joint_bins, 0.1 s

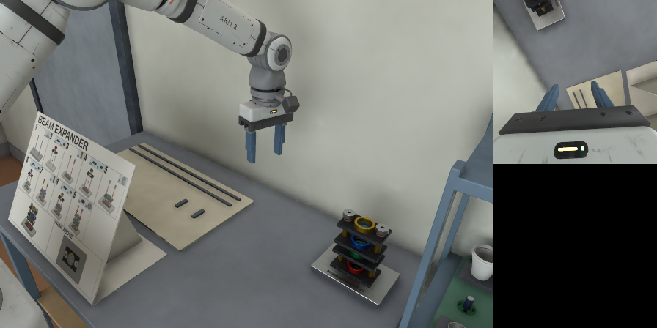R joints 10 40 81 0 60 96, 670 -109 231, -2 0 -100, -96 28 1, 63. Torso joints 558. Base. Camera 93 -557 629, 65 57 -51, 66 -75 0

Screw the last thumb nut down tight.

121 126 131 128 127 135 238 128 128 128 128
